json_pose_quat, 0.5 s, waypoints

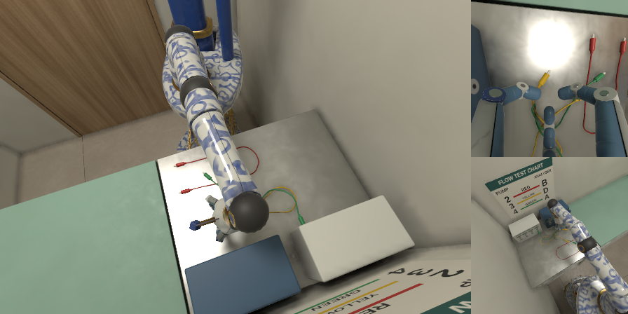R 632 150 64, -16 -29 -94, -97 23 9, 30, tips 0 -23 132, 20 11 133, -20 11 133. Base. Camera 761 218 731, -43 -4 -90, 0 100 -4
{"arm": {"position": [0.632, 0.150, 0.064], "rotation": [0.156, 0.619, -0.767, 0.066], "gripper": 0.030, "thumb": [0.000, -0.023, 0.132], "index": [0.020, 0.011, 0.133], "middle": [-0.020, 0.011, 0.133]}, "base": [0.000, 0.000, 0.000]}

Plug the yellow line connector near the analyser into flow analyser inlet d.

{"arm": {"position": [0.634, 0.142, 0.033], "rotation": [0.157, 0.615, -0.770, 0.065]}}
